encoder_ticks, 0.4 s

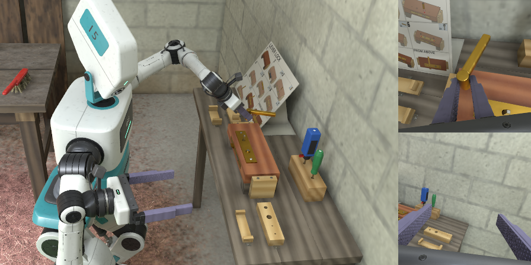R joints 7 49 72 132 -78 87 -4, 352 -388 1181, 91 41 -7, 41 -91 6, 128. L joints 107 48 -96 111 -121 93 90, 573 295 985, 60 35 -72, 50 -86 0, 21. Torso joints 266. Base. Camera 399 -1190 1944, -1 81 -58, 100 6 7
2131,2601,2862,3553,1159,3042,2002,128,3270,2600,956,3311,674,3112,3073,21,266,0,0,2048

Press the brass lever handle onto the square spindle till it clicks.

2131,2600,2862,3553,1161,3043,2001,128,3258,2388,944,3162,706,3228,3256,0,266,0,0,2048
